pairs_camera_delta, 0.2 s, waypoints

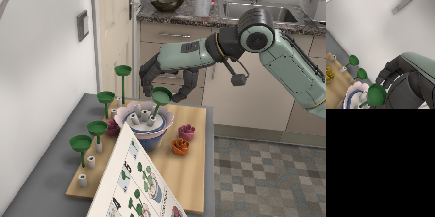R 1 -39 810, -30 61 73, -95 -29 -14, 50, tips 20 22 149, 31 90 150, 8 91 150, -13 51 68. Camera 603, 5 -85 -52

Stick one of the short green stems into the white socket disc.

position x=-4 y=+8 z=+9 rotation rx=+1.4 ry=-0.5 rz=+0.9 grip=-14 thumb thumb_x=+0 thumb_y=+11 thumb_z=-1 index index_x=-1 index_y=-5 index_z=+0 middle middle_x=+0 middle_y=-6 middle_z=-1 ring ring_x=+0 ring_y=+0 ring_z=+0
